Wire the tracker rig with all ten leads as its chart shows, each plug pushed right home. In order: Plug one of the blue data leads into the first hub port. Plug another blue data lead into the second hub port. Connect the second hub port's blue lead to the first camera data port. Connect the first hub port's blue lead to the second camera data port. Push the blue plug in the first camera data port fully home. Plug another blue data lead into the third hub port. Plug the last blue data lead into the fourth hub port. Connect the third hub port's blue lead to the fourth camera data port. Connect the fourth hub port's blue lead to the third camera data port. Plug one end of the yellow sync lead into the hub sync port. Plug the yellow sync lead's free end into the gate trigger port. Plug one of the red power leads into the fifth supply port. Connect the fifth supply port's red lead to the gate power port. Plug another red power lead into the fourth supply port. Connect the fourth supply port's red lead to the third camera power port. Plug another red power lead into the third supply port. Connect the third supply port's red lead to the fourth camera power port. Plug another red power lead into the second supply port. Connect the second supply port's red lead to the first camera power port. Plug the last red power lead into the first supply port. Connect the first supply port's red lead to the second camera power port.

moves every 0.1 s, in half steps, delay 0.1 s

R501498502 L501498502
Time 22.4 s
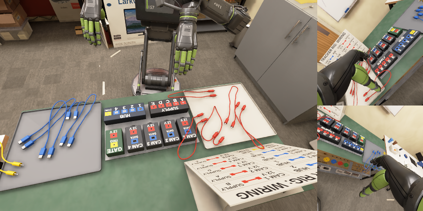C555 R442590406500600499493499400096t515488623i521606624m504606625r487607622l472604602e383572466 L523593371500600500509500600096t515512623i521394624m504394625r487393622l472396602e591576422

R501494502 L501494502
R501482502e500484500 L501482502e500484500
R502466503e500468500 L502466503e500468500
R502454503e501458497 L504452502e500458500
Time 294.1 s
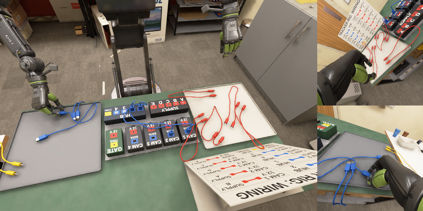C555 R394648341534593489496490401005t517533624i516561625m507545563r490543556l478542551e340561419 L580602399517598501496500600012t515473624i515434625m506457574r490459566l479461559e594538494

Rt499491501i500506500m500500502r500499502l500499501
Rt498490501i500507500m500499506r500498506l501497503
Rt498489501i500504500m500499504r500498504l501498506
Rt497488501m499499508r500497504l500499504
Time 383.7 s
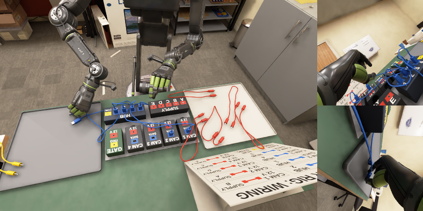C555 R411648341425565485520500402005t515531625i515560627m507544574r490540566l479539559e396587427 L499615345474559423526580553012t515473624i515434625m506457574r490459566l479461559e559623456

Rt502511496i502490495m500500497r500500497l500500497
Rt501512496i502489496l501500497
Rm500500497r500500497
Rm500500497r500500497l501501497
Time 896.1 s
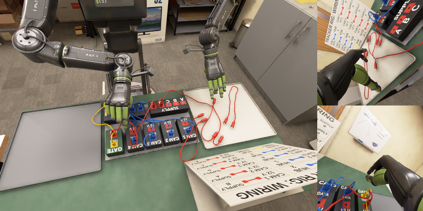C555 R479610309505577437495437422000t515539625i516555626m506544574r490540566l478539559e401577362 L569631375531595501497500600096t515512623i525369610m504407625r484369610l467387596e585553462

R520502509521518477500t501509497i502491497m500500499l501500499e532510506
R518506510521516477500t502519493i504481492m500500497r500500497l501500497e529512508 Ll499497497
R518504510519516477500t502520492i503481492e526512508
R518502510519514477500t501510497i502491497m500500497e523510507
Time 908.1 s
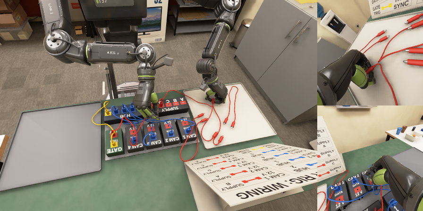C555 R504616320546583468445498416000t510545622i521550625m506544568r490542560l479540554e420580367 L579653365500600499407501537006t517472606i519445608m506457575r490460567l479461560e580568438

Lt501495498i501504497l500500497
Lm500500497r500500497
L495500503t500497499m500500497r500500497l501500497
L495498503i501505499m500500497r500500497
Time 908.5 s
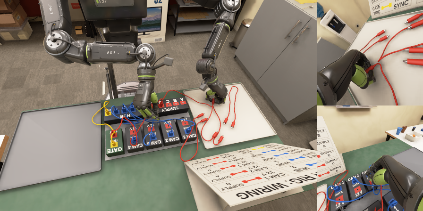C555 R504616320546583468445498416000t510545622i521550625m506544568r490542560l479540554e420580367 L579653365500600499407500538003t518468606i519445607m506456571r490460563l479461557e580568438

L497490502m500500497r500500497l501499498
L497478502m500500497r500500497l500500498
L498470501
L498472501i501506497m500500497r500499497l500500498
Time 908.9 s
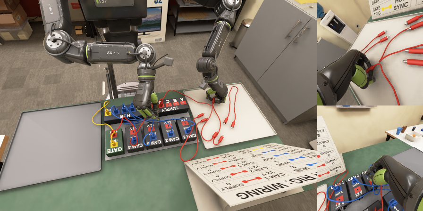C555 R504616320546583468445499416000t510545622i521550625m506544568r490542560l479540554e420580367 L579651365500600499407500538002t518468606i519445609m506456567r491460560l479460554e580567439

L498480501
Lm500500497l500499498
hold
L498496501i500505497m500499498r499499499l500499499
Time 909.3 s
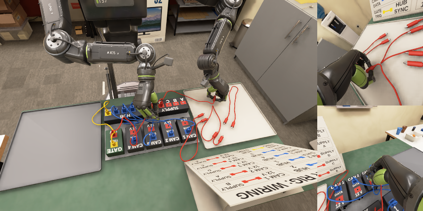C555 R504616320546583468445498416000t510545622i521550625m506544568r490542560l479540554e420580367 L579648365500600499407500538002t518468606i520445609m506456564r491459557l479460552e581566440

hold
L503496501500504500500
L511496503500508500500r500499499l500499499
L524496504500518500500
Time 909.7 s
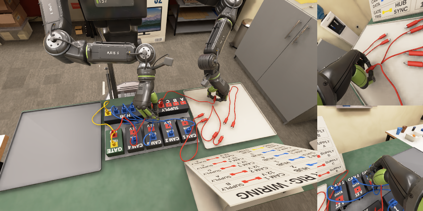C555 R504616320546583468445499416000t510545622i521550625m506544568r490542560l479540554e420580367 L580648365500600500409500540003t518468606i519445608m506455563r490458556l478459551e581565441

L532496506500528500500
L532496506500534500500
L521496503500536500500
L509496504499538498500
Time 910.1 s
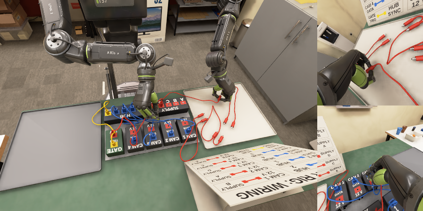C555 R504616320546583468445498416000t510545622i521550625m506544568r490542560l479540554e420580367 L586648366500600500421500561003t518468606i519445608m506455563r490458556l478458550e583562447

L502496503499538498500
L501496502500536500500
L501498502498536501500
L501498502498538501500
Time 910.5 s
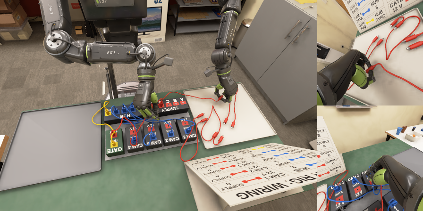C555 R504616320546583468445499416000t510545622i521550625m506544568r490542560l479540554e419580367 L587648366500600500441500581003t518468606i519445608m506455563r490458556l478458550e584560452

L499498503500538500500
L501494502500536500500
L501496502500536500500
L499498503500536500500e502486492
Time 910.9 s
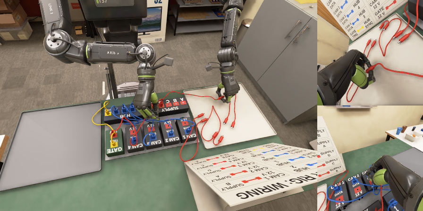C555 R504616320546583468445498416000t510545622i521550625m506544568r490542560l479540554e419580367 L588648366500600500463500593003t518468606i519445608m506455563r490458556l478458550e584558454

L499498503500538500500
L501496502500536500500
L499498503500534500500
L498500501500530500500
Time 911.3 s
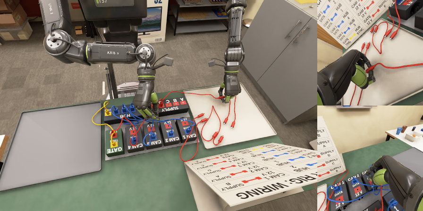C555 R504616320546583468445498416000t510545622i521550625m506544568r490542560l479540554e419580367 L588648366500600500490500599003t518468606i519445608m506455563r490458556l478458550e585555453

L498508501500522500500
L496514500500514500500
L494516501500508500500
L497514502
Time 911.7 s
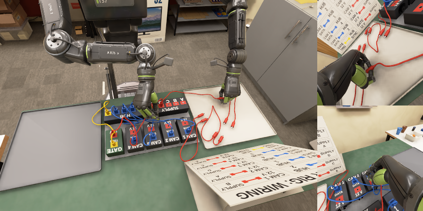C555 R504616320546583468445498416000t510545622i521550625m506544568r490542560l479540554e419580367 L589650366500600500504500600003t518468606i519445608m506455563r490458556l478458550e585556451

L497510502
L497506502
hold
L497498502499502498500
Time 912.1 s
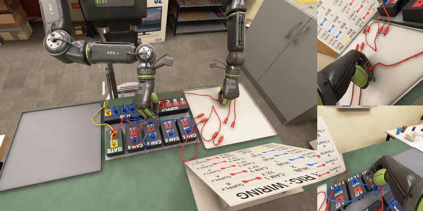C555 R504616320546583468445498416000t510545622i521550625m506544568r490542560l479540554e419580367 L589653366499600500505500600003t518468606i519445608m506455563r490458556l478458550e584558449

hold
L497496502500500500500
Ri500499500 Lt500499499i501503498
Lt500499500i500501500
Lt500502500i500498500
